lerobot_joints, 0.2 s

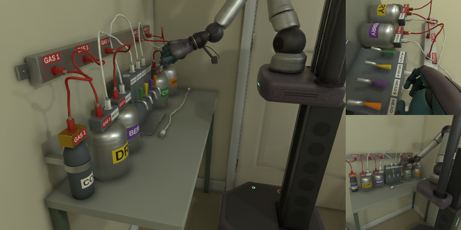R joints 53 33 61 132 -7 -29 -87, 540 60 258, 76 -25 -61, 39 91 12, 14, tips 17 26 107, 17 67 108, 6 44 74, -10 40 66, -22 39 60. Torso joints 698. Base. Camera 250 1085 508, 22 -88 -41, -97 -24 0
{"j1.pos": 52.8, "j2.pos": 33.3, "j3.pos": 61.0, "j4.pos": 131.5, "j5.pos": -7.4, "j6.pos": -28.9, "j7.pos": -87.1, "grip.pos": 15, "thumb_x.pos": 17.3, "thumb_y.pos": 26.3, "thumb_z.pos": 106.6, "index_x.pos": 17.2, "index_y.pos": 67.4, "index_z.pos": 107.6, "middle_x.pos": 6.5, "middle_y.pos": 43.6, "middle_z.pos": 73.7, "ring_x.pos": -9.5, "ring_y.pos": 40.0, "ring_z.pos": 65.9, "little_x.pos": -21.5, "little_y.pos": 39.3, "little_z.pos": 59.7, "t1.pos": 698.3, "forward.pos": 0.0, "left.pos": 0.0, "turn_left.pos": 0.0}

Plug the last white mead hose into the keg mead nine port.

{"j1.pos": 68.0, "j2.pos": 31.7, "j3.pos": 67.6, "j4.pos": 136.2, "j5.pos": -8.2, "j6.pos": -22.6, "j7.pos": -78.6, "grip.pos": 15, "thumb_x.pos": 16.8, "thumb_y.pos": 25.9, "thumb_z.pos": 106.4, "index_x.pos": 17.1, "index_y.pos": 67.1, "index_z.pos": 107.6, "middle_x.pos": 6.5, "middle_y.pos": 43.5, "middle_z.pos": 73.3, "ring_x.pos": -9.5, "ring_y.pos": 40.0, "ring_z.pos": 65.9, "little_x.pos": -21.4, "little_y.pos": 39.4, "little_z.pos": 59.7, "t1.pos": 698.3, "forward.pos": 0.0, "left.pos": 0.1, "turn_left.pos": 0.0}
